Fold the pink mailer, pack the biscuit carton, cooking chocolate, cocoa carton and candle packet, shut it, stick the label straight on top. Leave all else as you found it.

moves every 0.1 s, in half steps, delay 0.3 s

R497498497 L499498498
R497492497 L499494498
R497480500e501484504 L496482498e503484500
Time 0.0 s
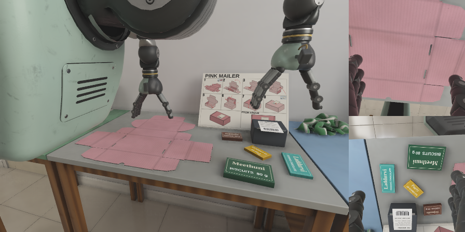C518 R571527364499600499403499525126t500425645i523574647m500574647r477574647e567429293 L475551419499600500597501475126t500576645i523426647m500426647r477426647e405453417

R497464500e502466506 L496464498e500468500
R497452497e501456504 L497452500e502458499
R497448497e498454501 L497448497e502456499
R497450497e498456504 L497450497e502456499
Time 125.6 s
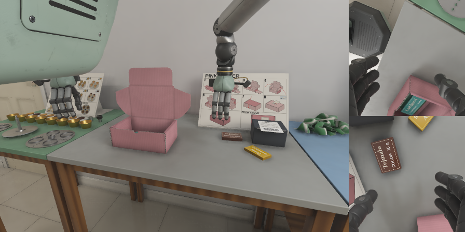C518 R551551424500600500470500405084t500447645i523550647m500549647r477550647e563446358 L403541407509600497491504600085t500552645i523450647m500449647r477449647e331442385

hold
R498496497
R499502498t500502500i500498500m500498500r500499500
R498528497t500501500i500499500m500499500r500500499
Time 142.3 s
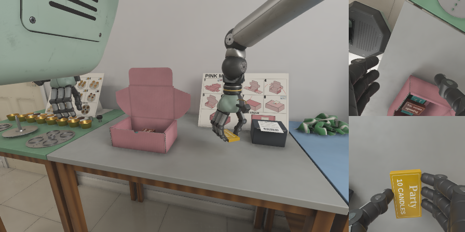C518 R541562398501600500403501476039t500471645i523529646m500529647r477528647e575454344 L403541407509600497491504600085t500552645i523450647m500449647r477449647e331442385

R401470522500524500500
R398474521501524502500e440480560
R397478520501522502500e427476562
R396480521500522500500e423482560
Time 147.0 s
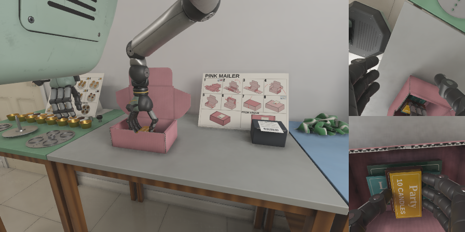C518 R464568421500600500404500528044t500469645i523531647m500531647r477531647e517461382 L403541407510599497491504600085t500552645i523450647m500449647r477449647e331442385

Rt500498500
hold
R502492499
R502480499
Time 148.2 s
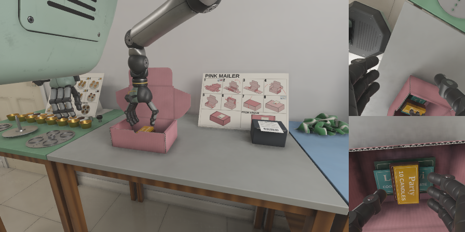C518 R464559421500600500404500528062t500459645i523539647m500539647r477539647e519456382 L403541407510599497491504600085t500552645i523450647m500449647r477449647e331442385

R502498496
hold
R503498498
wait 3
R512458483504494499500t500504500i500497500m500496500r500496500 L512480519499504486500t500496500i500503500m500503500r500503500
R526420468510486500500t500507500i500493500m500493500r500493500 L522462539497508470500t500492500i500507500m500507500r500507500
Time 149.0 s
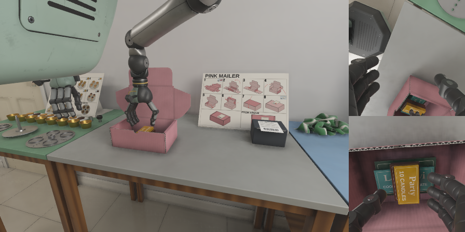C518 R464559421500600500404500528062t500459645i523539647m500539647r477539647e519456382 L403541407510599497491504600085t500552645i523450647m500449647r477449647e331442385

R548420454518472501500t500510500i500490500m500490500r500490500e587438470 L524456545498510464500t500489500i500510500m500510500r500510500
R567438442524462502500t500512500i500488500m500489500r500489500 L525458544498512464500t500490500i500511500m500511500r500511500
R578448437527456502500t500504500i500498500m500498500r500498500 L528456547498512464500i500512500m500512500r500512500
R579452438527454502500t500515496i500493498m500492498r500492498 L526458548498510464500t500495500i500512500m500512500r500512500
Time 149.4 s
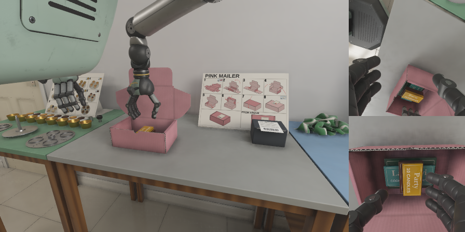C518 R468549417499600506402498520054t500463645i523536647m500535647r477535647e526450380 L406536413524597495496507600076t500548645i523454647m500454647r477453647e328443382

R572456453527456502500t500502500i500498500m500498500r500497500 L525460546498510464500t500494500i500512500m500512500r500512500
R570458470528456501500t500504500i500498500m500498500r500497500e606488405 L523460548498510464500t500492500i500505500m500505500r500505500
R567462490528456501500t500512497i500493499m500493499r500493499e596496398 L523458548498510464500t500489500i500505500m500505500r500505500
R565464506528456501500t500499501i500499500m500499500r500499500e590514393 L525460546498510464500t500497500m500502500r500502500
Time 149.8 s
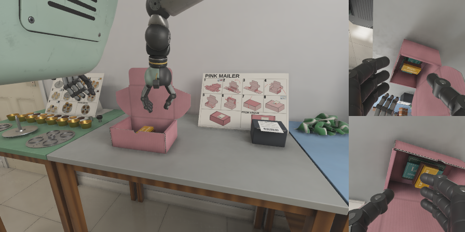C518 R486536404491596527402496482032t500475644i523526646m500526646r477526646e558440362 L413526424551585489508508599052t500539645i523469647m500469647r477469647e324446378

R563466518528456501500 L526460545498510464500t500488497i500509498m500508498r500509498
R562468526527456502500i500502501r500503501 L528460547498510464500t500498500i500502500m500502500r500503500
R562468529527454502500 L526462548498508464500t500496500m500501500
R563468530528454501500 L526462548498508464500t500491498i500504499m500504499r500504499
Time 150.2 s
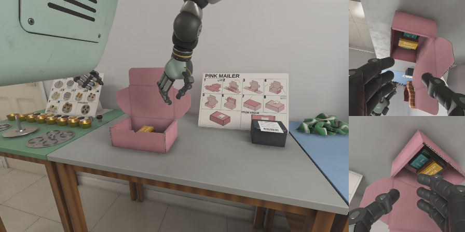C518 R500528406478588543413502450029t500477644i523524646m500524646r477523646e577442338 L419517435571568482518507598039t500531645i523474646m500474646r477474646e327448381

R560470533528456501500 L534464545497508470500t500500501i500499500m500499500r500499500
R554474539528458501500 L545468544498508474500t500500501
R538490561524466502500 L557478540500504483500m500498501
R516510575516478501500e484500552 L561488532500502493500
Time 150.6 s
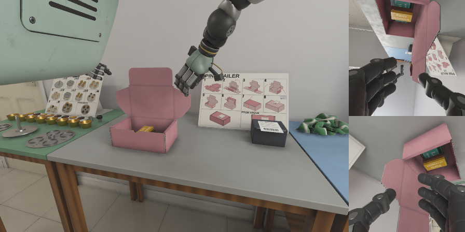C518 R513521413460578549434513426033t500474645i523525647m500525646r477525647e586448319 L425508446584548476526503597029t500524644i523478646m500477646r477478646e334452388

R501512552507488500500 L538496517
R498502517 L511498504
L498496494502498499500
hold
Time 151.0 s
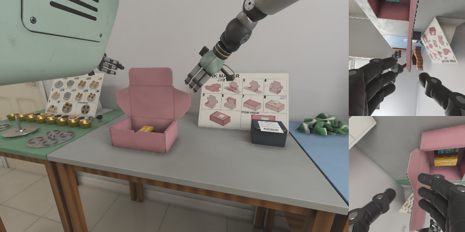C518 R518521426450571550448522417033t500474645i523525647m500525646r477525647e586449322 L437505453587541473529502596034t500527645i523475646m500475647r477475646e343454394

hold
hold
hold
R498500501 L498500501
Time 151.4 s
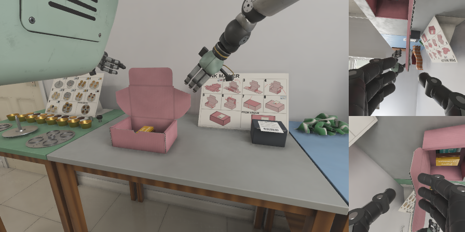C518 R518521426450571550449523417033t500474645i523525647m500525646r477525647e585448323 L437505452587541474528501596034t500527645i523475646m500475647r477475646e344455395

R497500500 L497500500
L499498498
R499498498
hold
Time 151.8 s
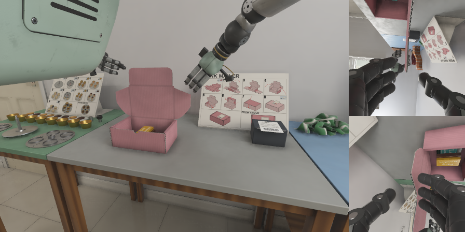C518 R518522427450571550449523417033t500474645i523525647m500525646r477525647e585448324 L437505453587541474528501596034t500527645i523475646m500475647r477475646e344455395

hold
L526510491t500497500i500502500m500502500r500502500
L554522482497500500500t500494500i500505500m500505500r500505500
L566528478i500509500r500509500
L562528479t500494500i500504500m500505500r500504500
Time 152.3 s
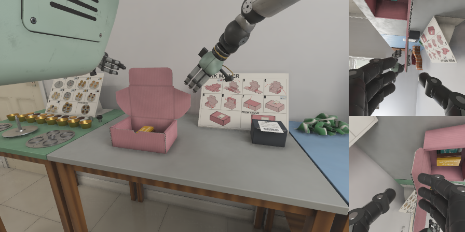C518 R518522427450571550449523417033t500474645i523525647m500525646r477525647e585448324 L438505454587541474528501596034t500527645i523475646m500475647r477475646e345455395

L551522482t500494500i500504500m500505500r500504500
L536516485i500503500m500505500r500503500
L522508489t500496499i500502500m500501500r500502500
L511504494t500489496i500506499m500505499r500506499
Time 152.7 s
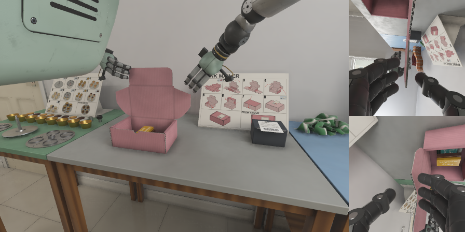C518 R518522427450571550449523417033t500474645i523525647m500525646r477525647e585448324 L450511450587540473529503596024t500521645i523482646m500480647r477482646e349460397

Lt500499500i500499500m500501500r500499500
L500500497t500495498i500502499m500504499r500502499
Lt500504502i500499501m500500501r500499501
hold
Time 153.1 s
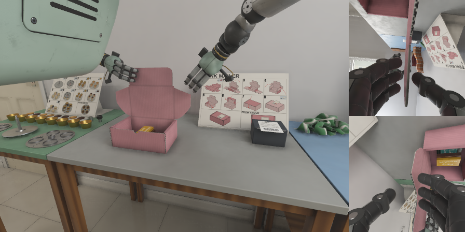C518 R518522427450571550449523417033t500474645i523525647m500525646r477525647e585448324 L456514448587540473529503596014t500515644i523484646m500484646r477484646e351462398

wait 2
L498496497t500501500
L496496495
L496496495
hold
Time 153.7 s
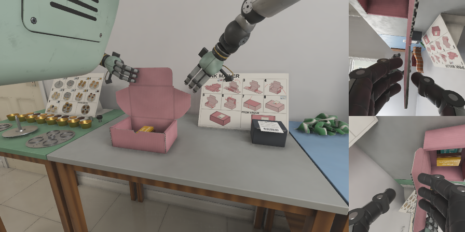C518 R518522427450571550449523417033t500474645i523525647m500525646r477525647e585448324 L456514448587540473528503596013t500516645i523485647m500485647r477485647e351462398

hold
Lt500498500i500502500m500503500r500502500
Lt500495500i500506500m500506500r500506500
Lt500495500m500506500
Lt500495500i500506500m500507500r500506500
